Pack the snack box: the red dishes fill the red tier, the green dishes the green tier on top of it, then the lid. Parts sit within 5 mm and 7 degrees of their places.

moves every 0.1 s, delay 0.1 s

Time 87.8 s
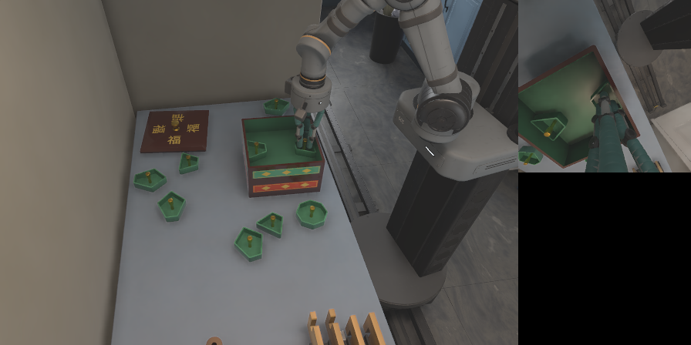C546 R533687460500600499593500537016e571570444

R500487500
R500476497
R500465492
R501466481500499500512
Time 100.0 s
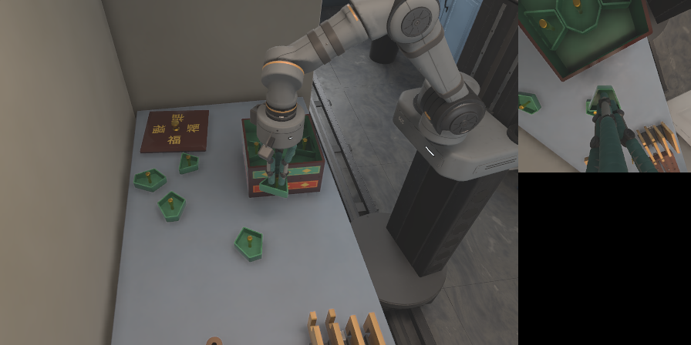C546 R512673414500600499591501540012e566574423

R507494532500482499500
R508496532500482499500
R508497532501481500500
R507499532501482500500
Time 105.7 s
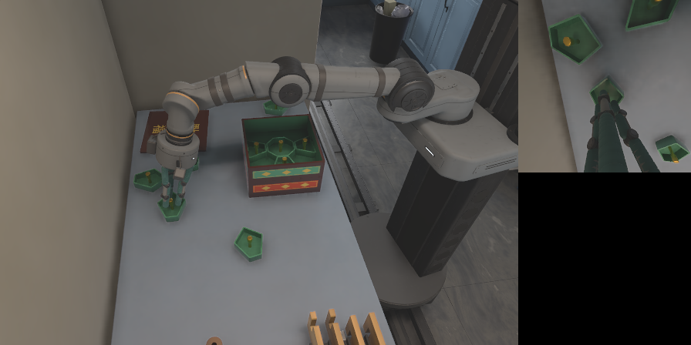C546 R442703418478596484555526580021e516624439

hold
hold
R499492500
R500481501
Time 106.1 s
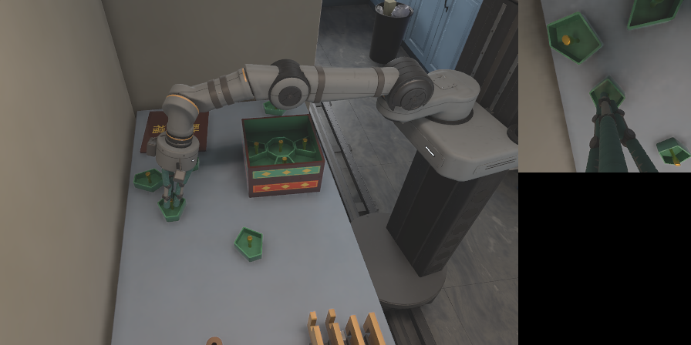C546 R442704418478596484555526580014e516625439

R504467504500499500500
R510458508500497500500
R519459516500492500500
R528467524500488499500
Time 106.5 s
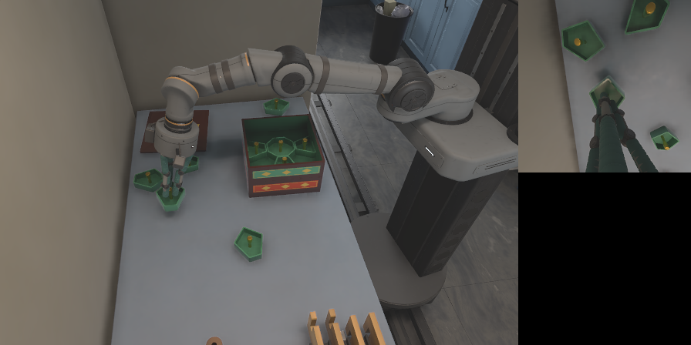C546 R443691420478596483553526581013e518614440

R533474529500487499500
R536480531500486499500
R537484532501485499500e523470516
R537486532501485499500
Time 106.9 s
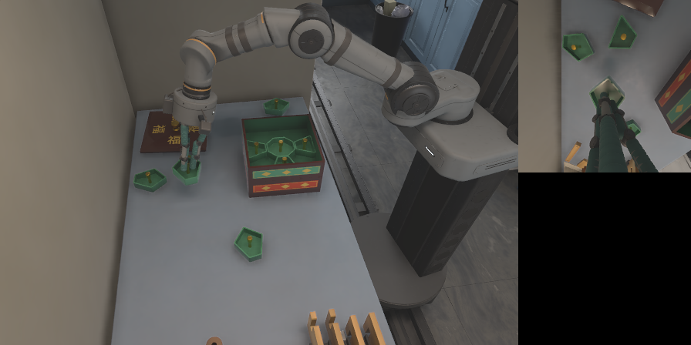C546 R456679432481596479537527589013e528594446

R538487532500486498500
R538487533500486498500
R537487535500485499500
R537488534500485499500
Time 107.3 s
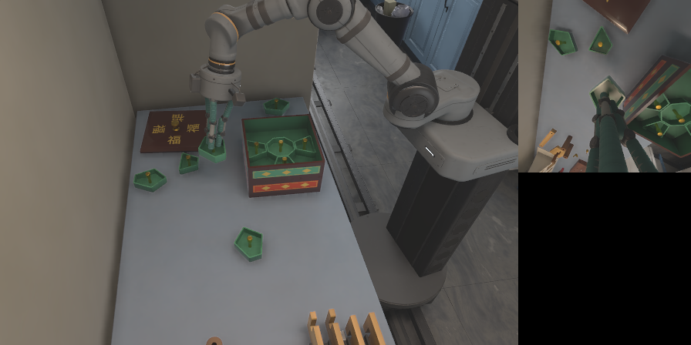C546 R472673446485596476517527595013e538583454

R538489533500485498500
R538491534501486498500
R537495534501488499500
R535499532500490499500
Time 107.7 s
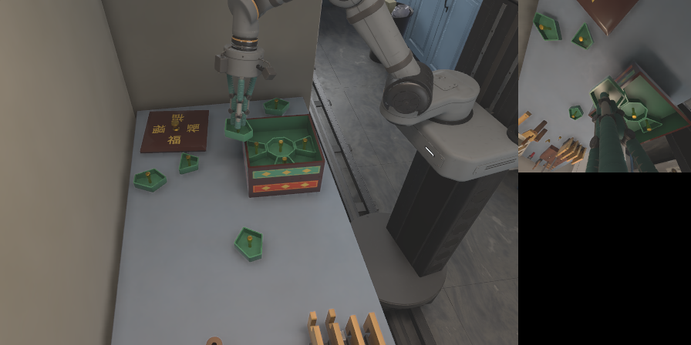C546 R488668460491596473496526596013e547575462

R525506523500494499500
R514512513
R505510505500499499500
hold
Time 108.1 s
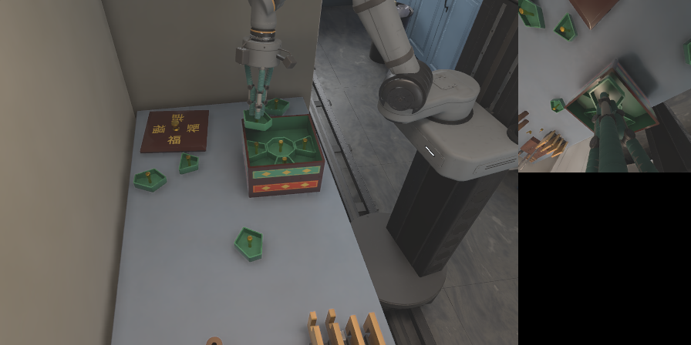C546 R499670470494596472487527595013e552573467

hold
hold
R500503499503500500500
R500508499505499501500
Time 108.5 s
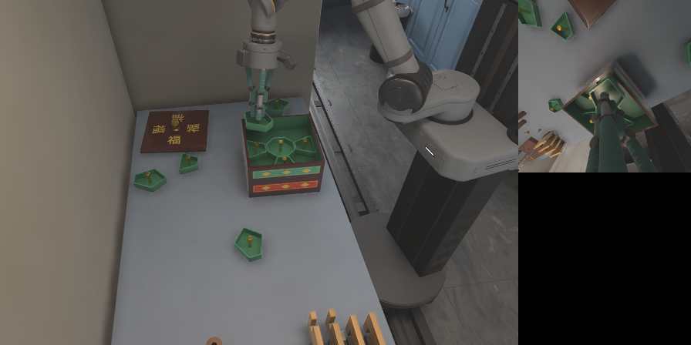C546 R500670471494596472487527595013e551573467

R500514499504499501500
R500519500
R500521501
R500520501
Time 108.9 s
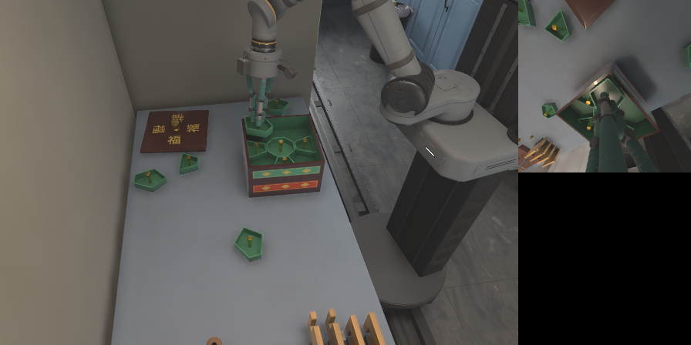C546 R500675470494597477485522596013e550574466

R500517499
R500514499
R500510500
R500507500500501500500
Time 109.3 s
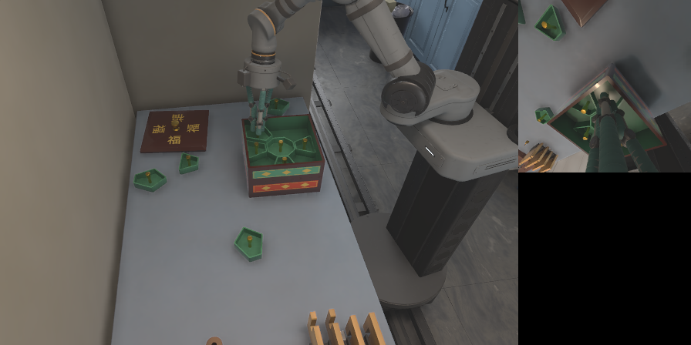C546 R500684470494597477485522596013e547577467

hold
hold
R500500500500500500510
R500500500500500500505
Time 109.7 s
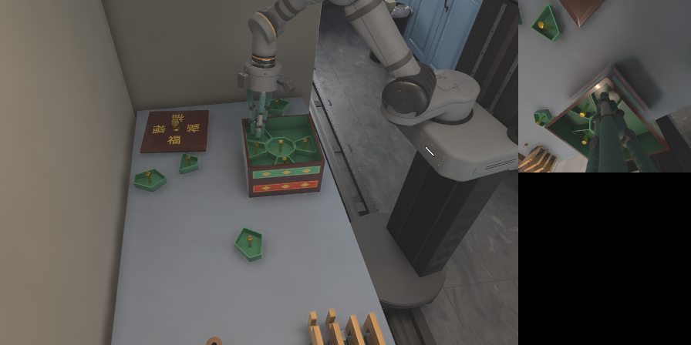C546 R500686470493597477486522597013e547578467

hold
hold
R500499501
R501492502
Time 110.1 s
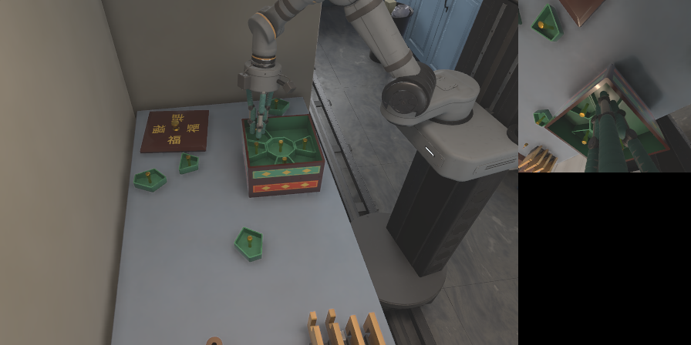C546 R500686470493597477486522597018e547578467

R500482504
R495470504500500501500
R486465502501499502510
R472477495502498504500
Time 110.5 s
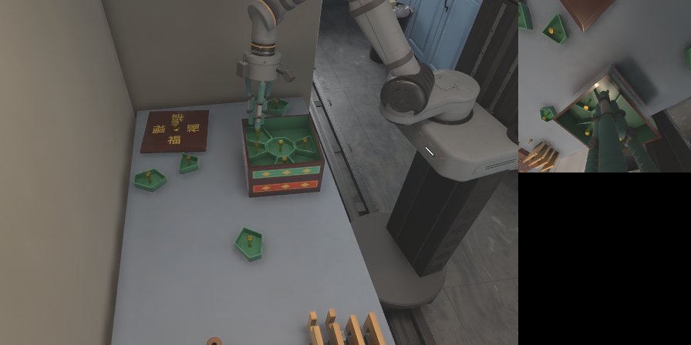C546 R498676472492597478486521597019e549575467

R458493486503497506500
R452505481503497508500e482515487
R452511480503498509500
R454513481504498510500
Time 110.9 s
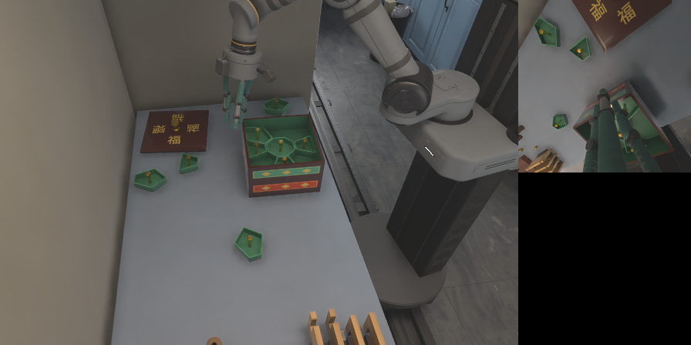C546 R483673467486597481481517597028e545577463

R454515481505497510500
R454516480504497510500
R454515480504497510500
R454515481505498510500
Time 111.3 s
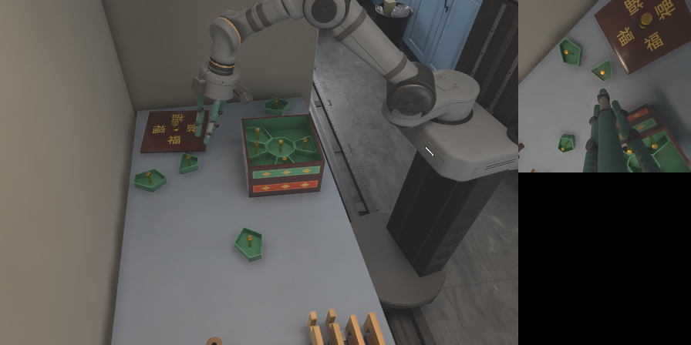C546 R464680458474595485476508597028e536586457

R454516481505498510500
R453517481505497509500
R454518482504497509500
R456521483504498509500
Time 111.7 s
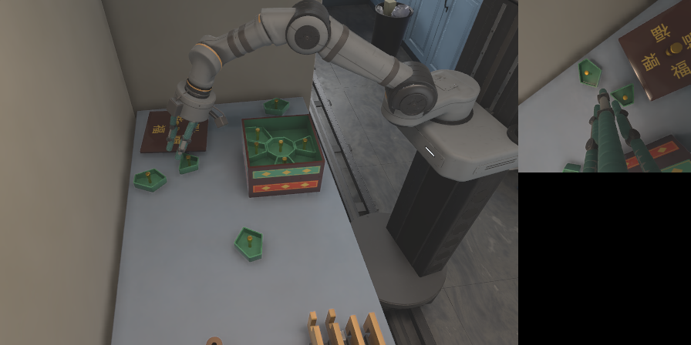C546 R441687449462592492471497596028e526597452

R459522484503499507500
R470520489502499505500
R481517495
R491509498
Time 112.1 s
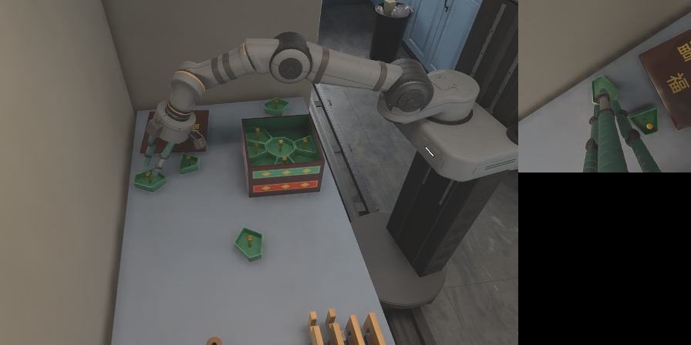C546 R427696443455589495470491595028e518613448

R497503499
hold
hold
R496506500
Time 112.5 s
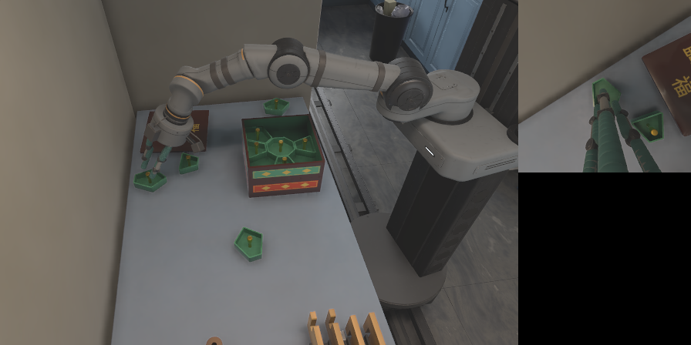C546 R425698443454589494470490595028e516617449

R493512500
R492516500
R492514499500500500481
R495509499
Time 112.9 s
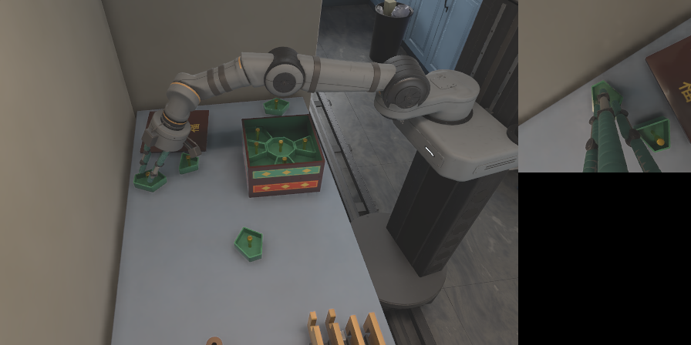C546 R423703443454589494470490595028e514623450

R497504500
hold
hold
R500492500
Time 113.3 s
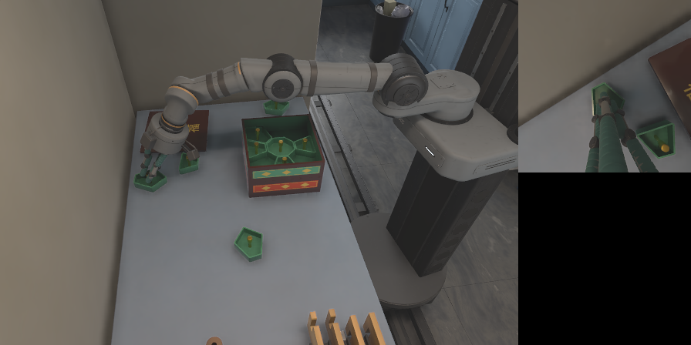C546 R422704443454589494470490595015e513628450

R501484499500500500495
R510477492500499500504
R522477484500498500500
R533484476500496500500e524456477
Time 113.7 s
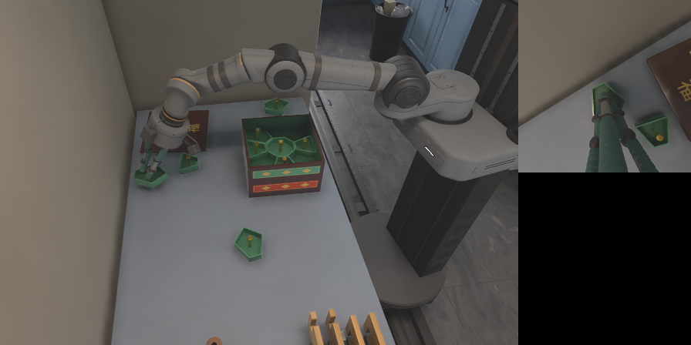C546 R424697441454589493468491594014e515621449

R539494472501495500500
R541500472501494499500
R541502472500493498500
R540504472500493498500
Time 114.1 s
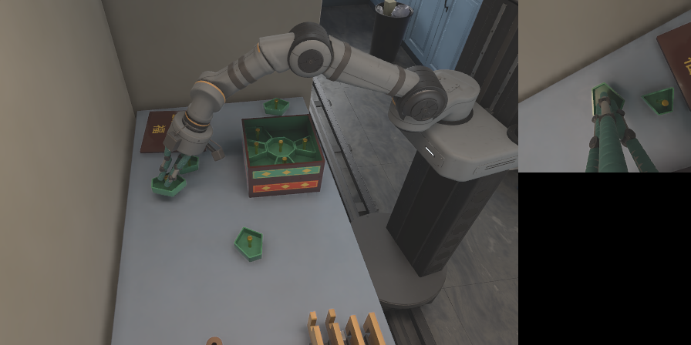C546 R441694429454588490461490591014e526603439

R540505471500494499500
R539506471500494499500
R537507473501494499500
R527509481
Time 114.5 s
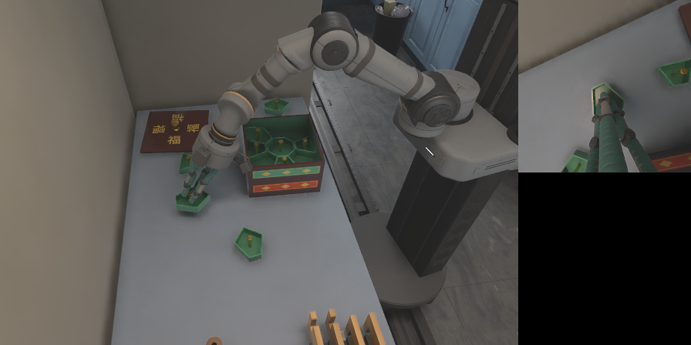C546 R458696416455588485452490587014e536595432

R517510489500499499500
R507513495
R502514499
R500512500
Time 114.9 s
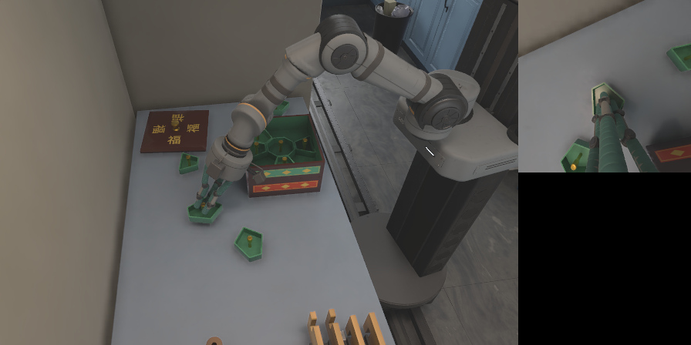C546 R465701412457589485450490586014e540594427

R500508500
R500504500
hold
hold
R500501500500500500510
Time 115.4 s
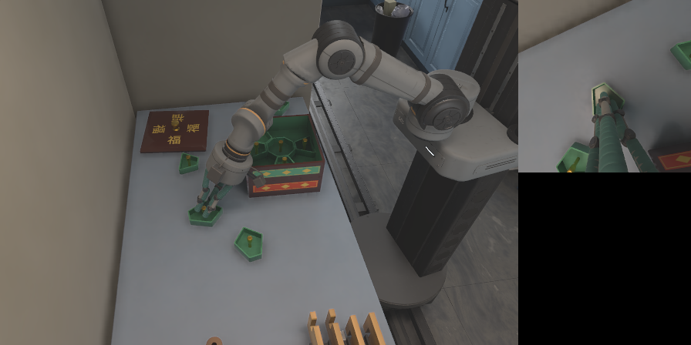C546 R465704412457589485450491586014e539597427

R500501500500500500506
hold
hold
R502496500
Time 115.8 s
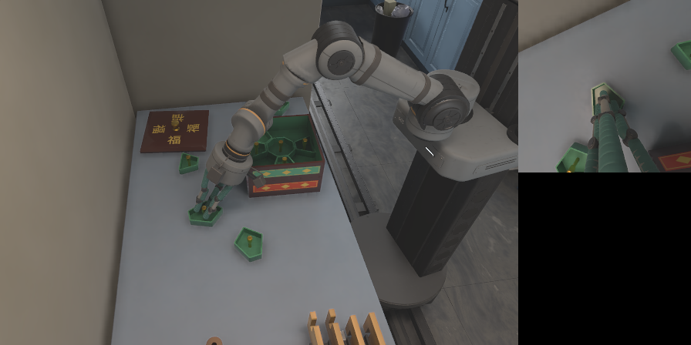C546 R465705412457589485450491586020e538597427

R505489501
R508484502500500499500
R509481503501500495500
R507484501503500491500
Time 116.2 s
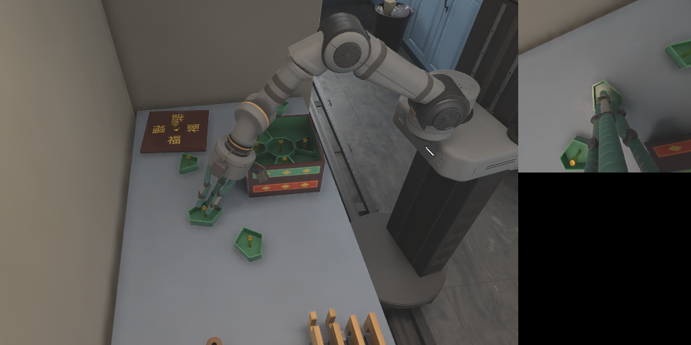C546 R467699412458589485450491586020e541593427

R502489502504500487500
R498493501505500484500
R494496500506500484500
R493499499505500484500
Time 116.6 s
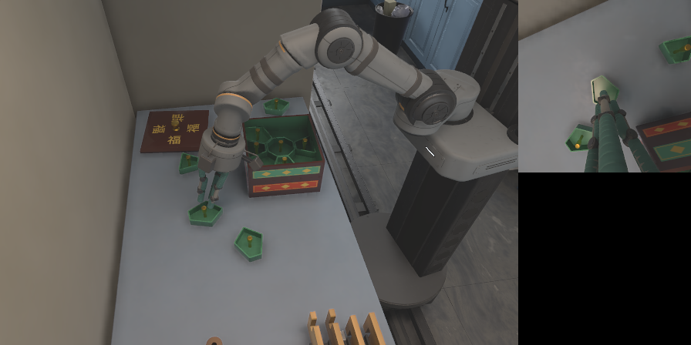C546 R468694413476597491449495586020e537591428

R493501498505500484500
R493503498504500487508
R495507498503500491500
R498508498501500494500
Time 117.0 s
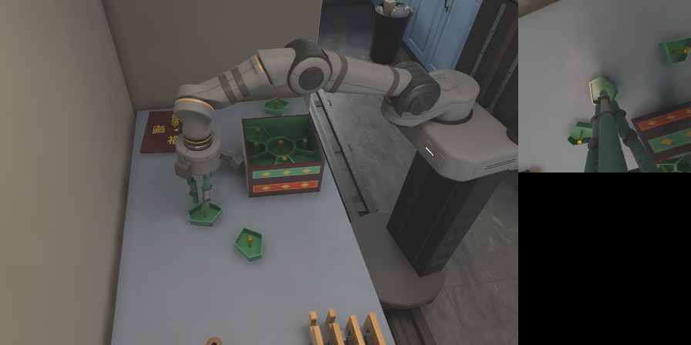C546 R465695412497600499448499586023e524607428

hold
R500501499
hold
hold
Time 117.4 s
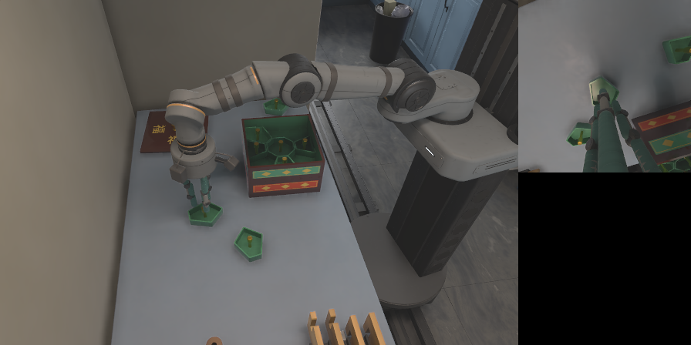C546 R465697412501600500448501586028e520616429

hold
hold
hold
R501507500
R501514500500501500500
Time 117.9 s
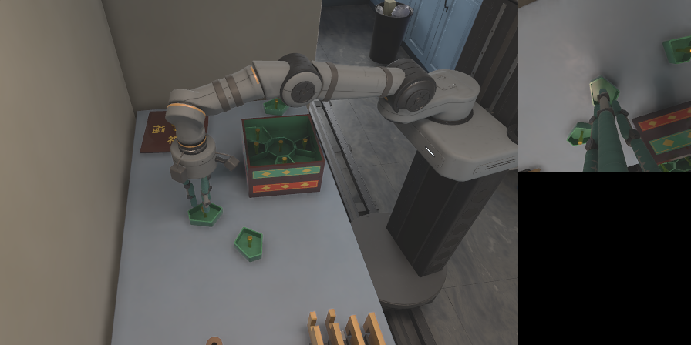C546 R465697412501600499448501586029e520615429

R501517500
R500515500500500500480
R500509500
R500503499
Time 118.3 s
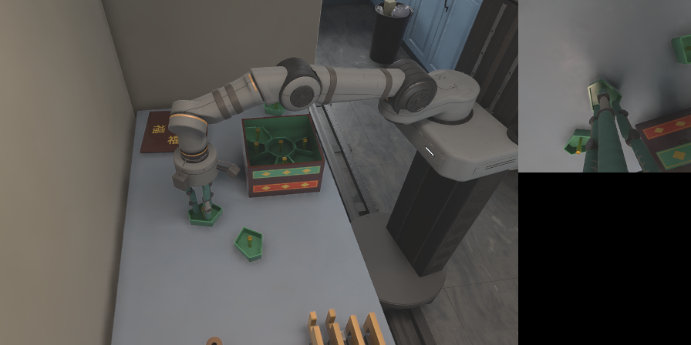C546 R465704412501600500449501586027e520618429

hold
R499500500
hold
R500500500
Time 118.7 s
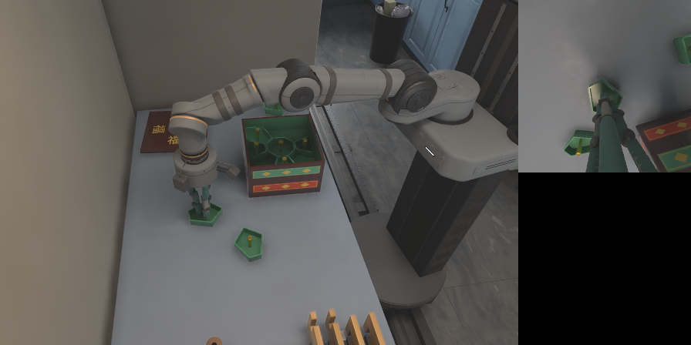C546 R465704412501600500449501586012e520618428

hold
hold
hold
R500491500
R500479500
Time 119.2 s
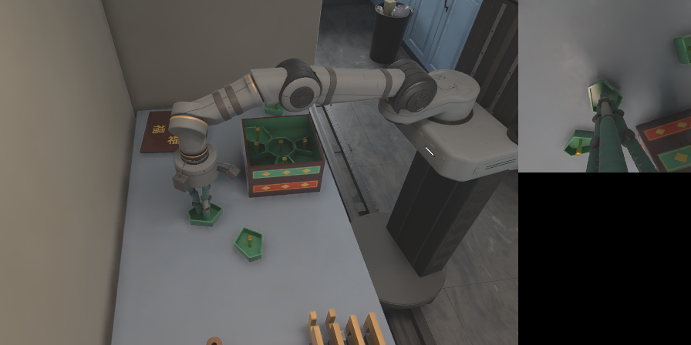C546 R465704412501600500449501586012e520618428

R501464501500502500500
R503454502500505500500
R511451505500510499500
R521455510500515499500
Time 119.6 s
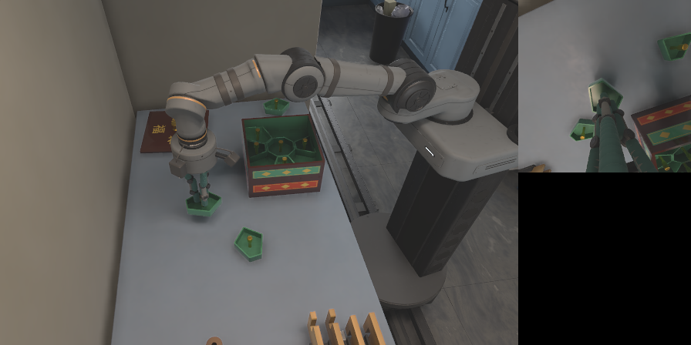C546 R465690412500600499452501588012e521611429

R531463515500517500500
R540471518501518499500
R546479520501518499500
R547486521501518499500
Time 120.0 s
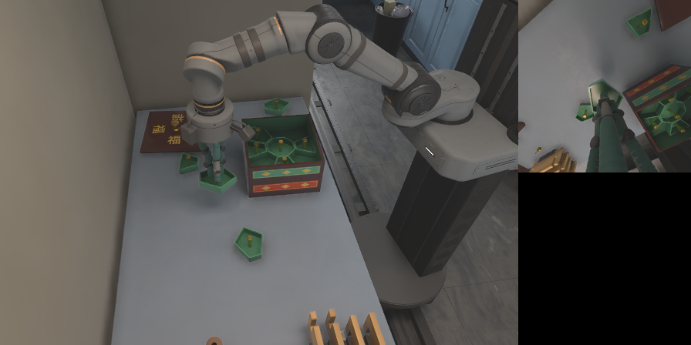C546 R477673418500600499474501597012e534588432

R548490522500518498500
R548493523500518498500
R548494523501518499500
R549494523501518499500
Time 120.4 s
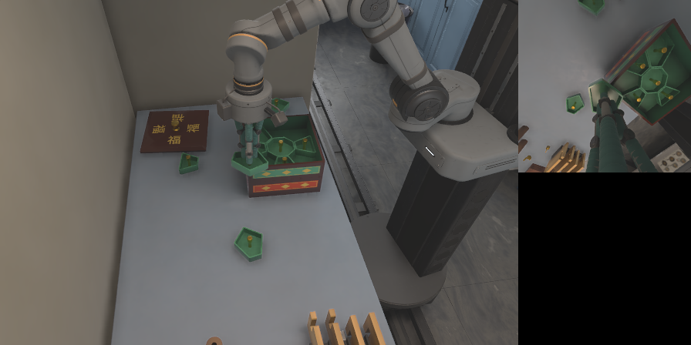C546 R497668428500600498501502600012e553573435

R549495522501518498500e540484502
R548497522500517498500
R547501522501515498500
R544505521501513498500
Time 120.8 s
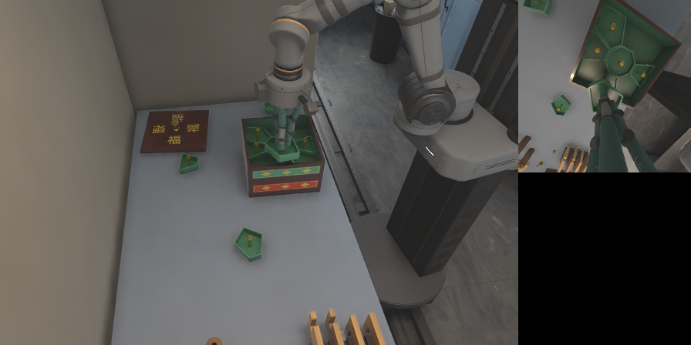C546 R518666438499600499528502596012e571565437

R532511516501508499500
R517514508
R506510503
R501504501500500499500
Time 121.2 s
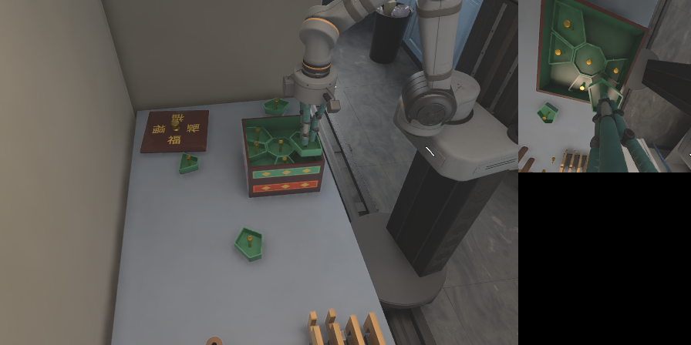C546 R532670444500600499539501592012e581562438

hold
hold
R500503500
R499507500500501500500
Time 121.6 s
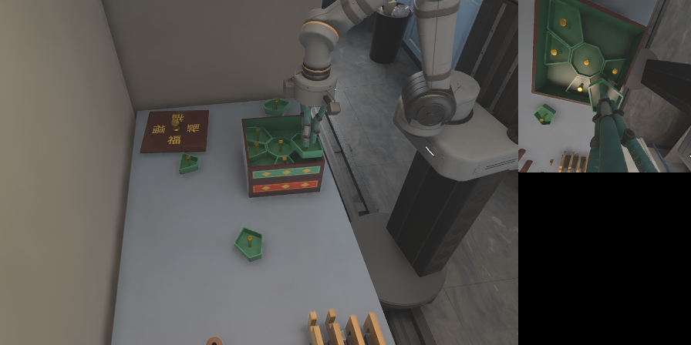C546 R533671445500600499539500592012e580562438

R500514500
R500519500
R500521500
R500520500
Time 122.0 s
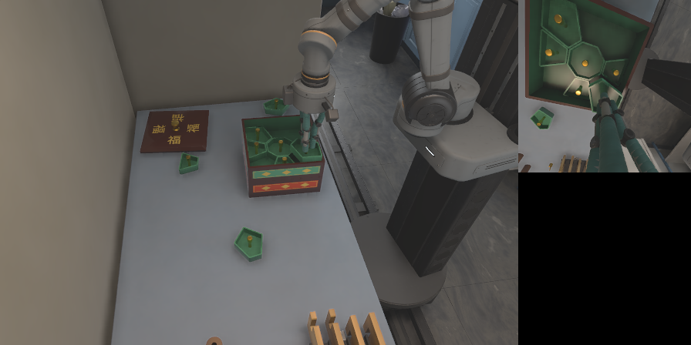C546 R533676445501600499540500592012e576563439

R500518500
R500514500
R500510500
R500506500
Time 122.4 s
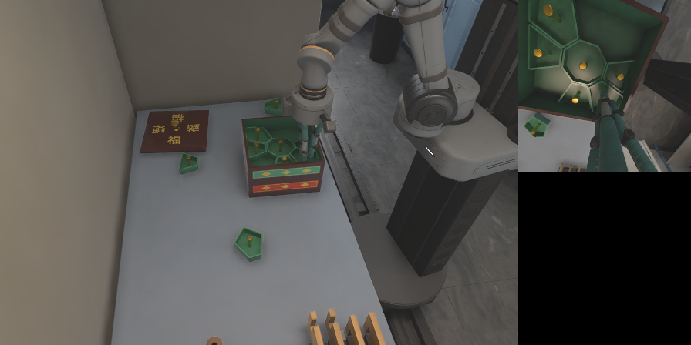C546 R533685445501600499540500592012e570566439

hold
hold
R501500500500500500510
R500500500500500500504
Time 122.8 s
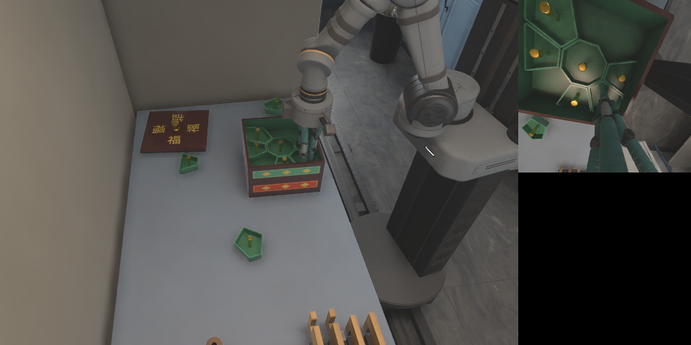C546 R533686445500600499540500592012e569566440

R500499500
R500490500
R499478498
R493469490500501500500
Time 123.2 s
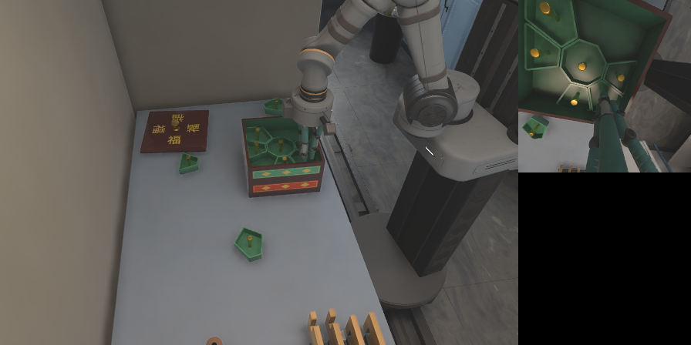C546 R533684445501600499540500592016e571566439

R486467480500502500512
R478482468500505499500
R472501458500506499500
R469514454500507500500
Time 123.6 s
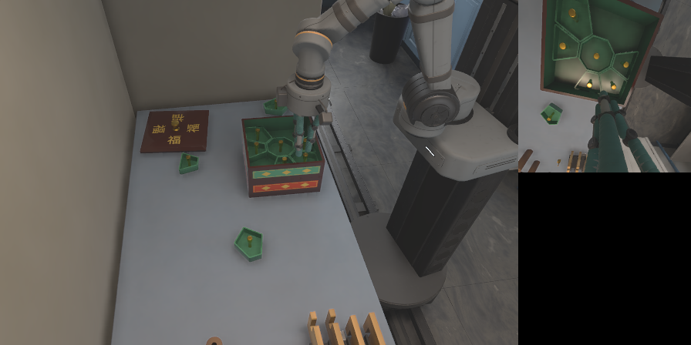C546 R527673436500600499544500590024e575564436

R469518454500507501500
R470520456499507501500
R471521456499507501500
R470522457499507501500
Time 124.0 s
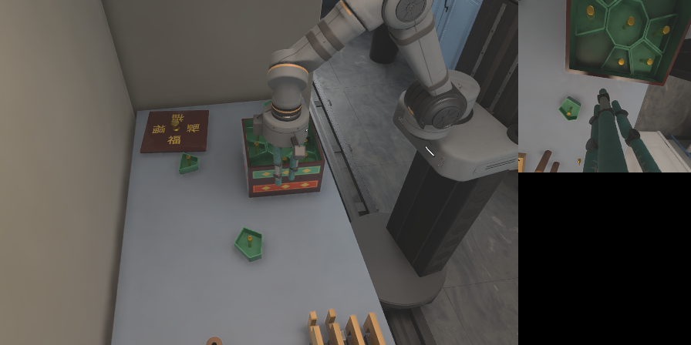C546 R514679417501600500553499585028e561572426

R470523456499506501500
R471524457499506501500
R473524459499506501500
R479522469
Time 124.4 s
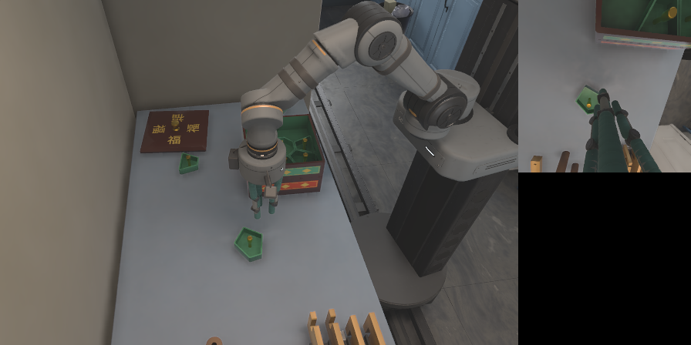C546 R502689398502600501561498579028e548585415

R486518480
R493510491499501502500
R497503498
hold
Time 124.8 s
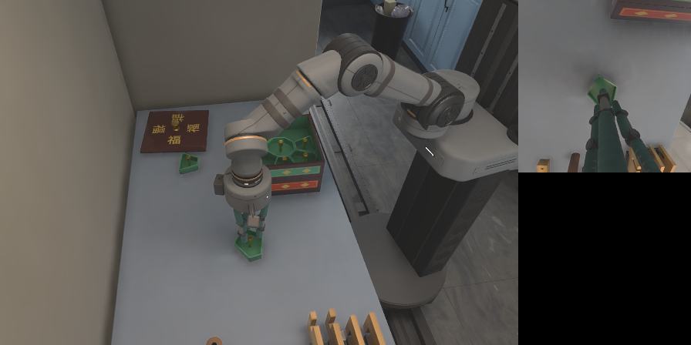C546 R496696388501600500564499577028e542594409

hold
R500507500
R500514500
R500517500
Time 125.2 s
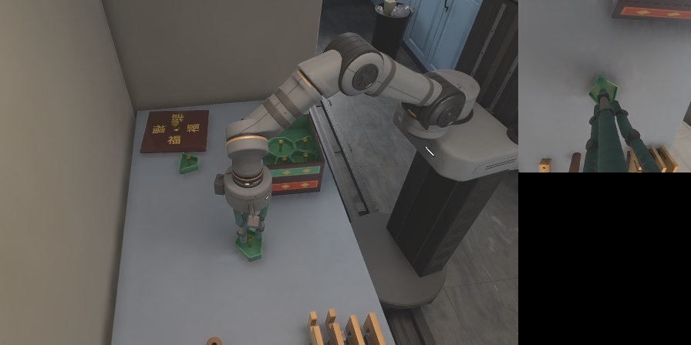C546 R496697389500600500564500577028e542595410

R499515500500499500481
R500510500
hold
R500501500
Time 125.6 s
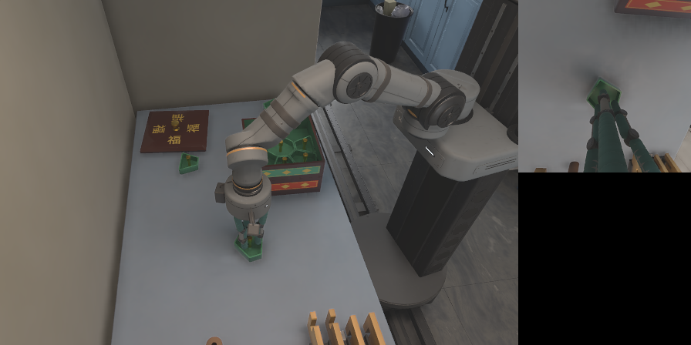C546 R496704389501600500563500577021e541598409

hold
hold
R500490500500500500496
R500479500
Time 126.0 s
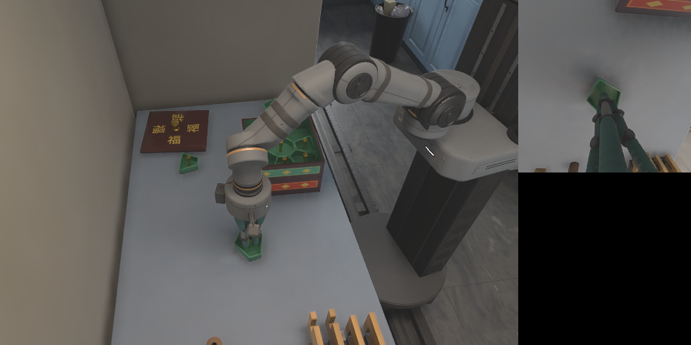C546 R496704389501600500563500577012e541598409

R500467500500495500500
R500462501500489500500
R500467502500485500500
R501477503500482499500
